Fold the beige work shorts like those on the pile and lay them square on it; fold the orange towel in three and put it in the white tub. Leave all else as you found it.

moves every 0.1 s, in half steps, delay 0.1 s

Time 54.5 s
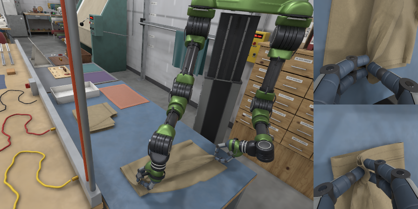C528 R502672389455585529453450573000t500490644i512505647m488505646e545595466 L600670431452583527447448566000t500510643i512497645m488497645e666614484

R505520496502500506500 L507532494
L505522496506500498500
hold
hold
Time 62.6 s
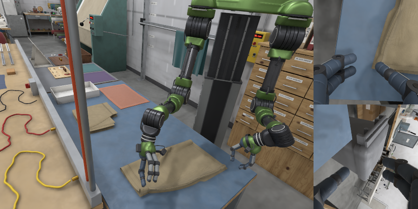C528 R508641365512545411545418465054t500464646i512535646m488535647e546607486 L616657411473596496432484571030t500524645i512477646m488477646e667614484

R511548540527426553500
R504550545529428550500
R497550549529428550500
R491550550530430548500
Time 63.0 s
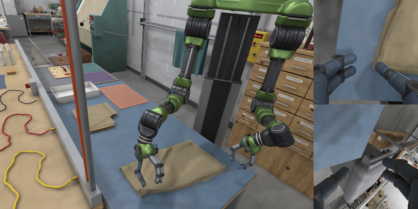C528 R511649371530563428578440481054t500464646i512535646m488535647e546606485 L616657411473596496432484571030t500524645i512477646m488477646e667614484

R485548550529432546500
R479544550531436543500
R473542551530438541500
R468538550532440539500
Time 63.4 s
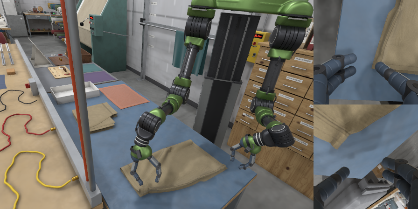C528 R508657379534581453593464506054t500464646i512535646m488535647e545606484 L616657411473596496432484571030t500524645i512477646m488477646e667614484

R466534549532442539500
R463528546531446537500
R462524542528450534500
R461520538527452530500
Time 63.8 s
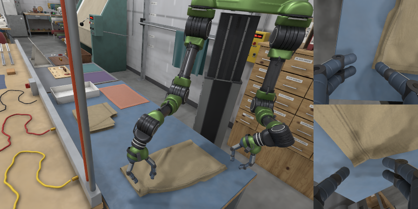C528 R503664387527594478593481532054t500464646i512535646m488535647e544605482 L615657411473596496432484571030t500524645i512477646m488477646e667614484

R462516535526456528500
R462512534524460527500
R464510529521464523500
R476504519515476517500
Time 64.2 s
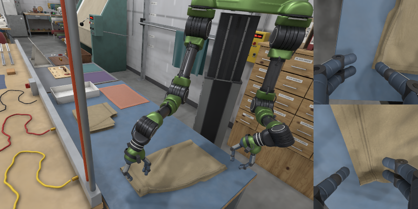C528 R496667393514599498584489553054t500464646i512535646m488535647e543604481 L615657411473596496432484571030t500524645i512477646m488477646e667614484

R487502512
hold
hold
hold
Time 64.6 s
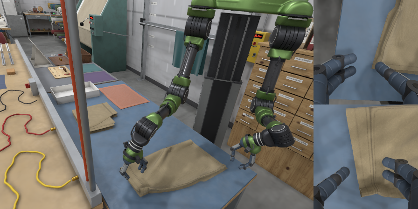C528 R493668396507600505579491561054t500464646i512535646m488535647e542604480 L615657411473596496432484571030t500524645i512477646m488477646e667614484

hold
R502508501
R503520503501500498500
R505528503
R503530503503500497500
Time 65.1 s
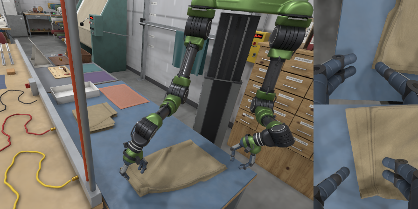C528 R493670396507600506579491561054t500464646i512535646m488535647e542603480 L616657411473596496432484571030t500524645i512477646m488477646e667614484

R503530503
R503526503501500498500
R503524503
R503520503
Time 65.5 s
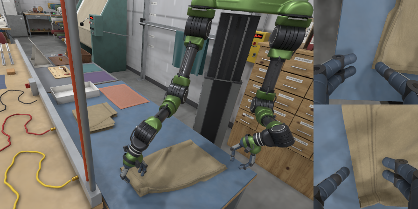C528 R493675396508599507579489561054t500464646i512535646m488535647e541603479 L615657411473596496432484571030t500524645i512477646m488477646e667614484

R502518501
R501514502
R501510502
R501508502
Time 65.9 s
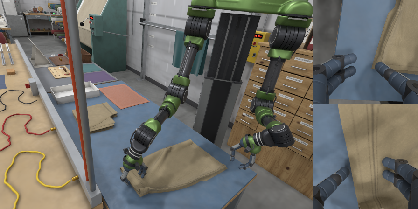C528 R493678396509599507579488561054t500464646i512535646m488535647e541602478 L615657411473596496432484571030t500524645i512477646m488477646e667614484

R501504502500500500500
R502504501t500499500
hold
Rt500498500
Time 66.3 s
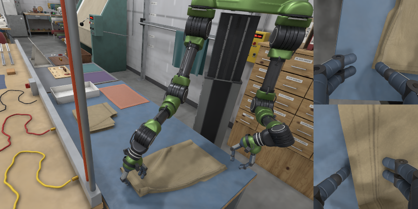C528 R493679396509599507579489561053t500465645i512535646m488535647e541602478 L616657411473596496432484571030t500524645i512477646m488477646e667614484

R503504503
hold
Rt500497500
hold
Rt500504501i500495500m500495500
R504504505t500504501
R506504507t500504501i500495500m500495500
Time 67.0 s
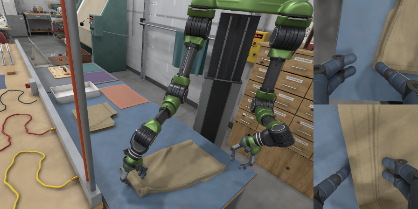C528 R493679396509599507579489561051t500466645i512533647m488533647e541602478 L616657411473596496432484571030t500524645i512477646m488477646e667614484

R509504510t500505500i500495500m500495500
R511504509t500505500i500495500m500494500
R511504509t500505500i500495500m500494500
R509504510t500505500i500495500m500494500
